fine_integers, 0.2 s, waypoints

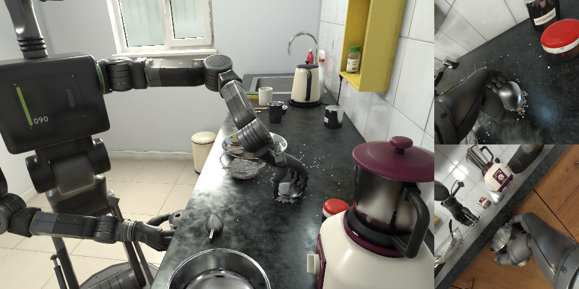R 363 220 854, 3 100 -9, 100 -3 0, 68, tips 15 6 124, 21 88 126, 4 89 125, -12 89 121, -28 89 109. L 517 507 925, 0 2 -100, -26 -97 -2, 72, tips 14 -2 124, 22 -89 125, 4 -89 125, -13 -82 121, -28 -84 109. Camera 980 -40 1410, -76 50 -42, 57 82 -6
36341,22026,85416,-12995,-12578,-11925,6809,1538,562,12438,2079,8825,12564,414,8918,12513,-1202,8943,12145,-2785,8941,10916,51732,50725,92451,-30957,4065,16,7162,1421,-219,12440,2150,-8860,12534,413,-8903,12541,-1276,-8197,12148,-2789,-8364,10890

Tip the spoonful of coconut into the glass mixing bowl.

36413,22043,85394,-12994,-12579,-11919,5363,1649,2763,12242,2071,7665,12562,377,8304,12514,-1270,8545,12211,-2786,8956,10947,51740,50688,92321,-30966,4073,16,5703,1606,-3351,12219,2075,-7070,12433,383,-8029,12466,-1264,-7853,12082,-2789,-8368,10888
